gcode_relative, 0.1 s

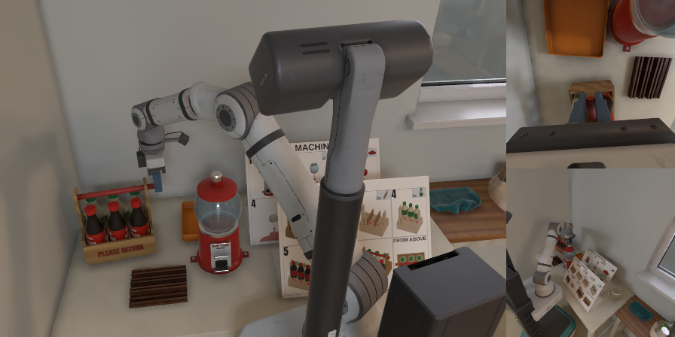R 644 264 195, 0 -1 -100, -100 10 0, 14. Base. Camera -440 413 943, 78 -32 -54, -37 -93 1

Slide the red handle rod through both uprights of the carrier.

G91 G1 X0.7 Y4.9 Z0.4 A0.0 B0.0 C0.0 S0.1
